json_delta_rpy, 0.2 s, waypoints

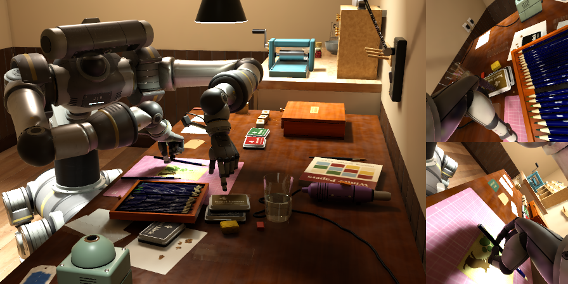R 506 150 28, 11 11 -99, -63 78 2, 0, tips 15 30 90, 16 46 91, 5 38 54, -8 35 49, -18 35 44. L 761 153 60, -10 -3 -99, -98 20 9, 61, tips 13 11 103, 13 -89 104, 5 -37 62, -8 -34 56, -18 -32 50. Camera 1783 -490 545, -81 50 -30, 53 85 -1

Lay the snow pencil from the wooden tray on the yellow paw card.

{"right": {"position": {"x": 0.0, "y": 0.0, "z": -20.0}, "thumb": {"thumb_x": 0.5, "thumb_y": 2.5, "thumb_z": -1.0}, "index": {"index_x": 0.6, "index_y": -3.7, "index_z": -1.8}, "middle": {"middle_x": 0.0, "middle_y": -0.5, "middle_z": 0.7}, "ring": {"ring_x": -0.1, "ring_y": -1.2, "ring_z": 1.3}, "little": {"little_x": 0.2, "little_y": 0.0, "little_z": -0.1}}, "left": {"position": {"x": 0.8, "y": -0.2, "z": -0.3}, "rotation": {"roll": 0.0, "pitch": 0.0, "yaw": 0.5}, "grip": 0.54, "thumb": {"thumb_x": 0.1, "thumb_y": -10.9, "thumb_z": -2.6}, "index": {"index_x": 0.0, "index_y": 15.5, "index_z": -9.1}, "middle": {"middle_x": 0.0, "middle_y": -0.1, "middle_z": -0.1}, "ring": {"ring_x": 0.0, "ring_y": 0.0, "ring_z": -0.1}, "little": {"little_x": -0.4, "little_y": -0.2, "little_z": 0.6}}}
